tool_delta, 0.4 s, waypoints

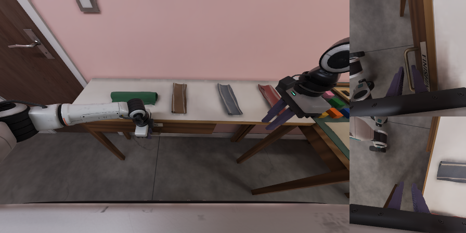R 365 374 257, 0 100 0, 2 0 100, 24. L -141 578 322, 0 99 14, 3 -14 99, 24. Base. Head 0 52. Camera 1276, 0 79 61, 100 0 0

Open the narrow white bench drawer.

R500500500 L500500501500500500476
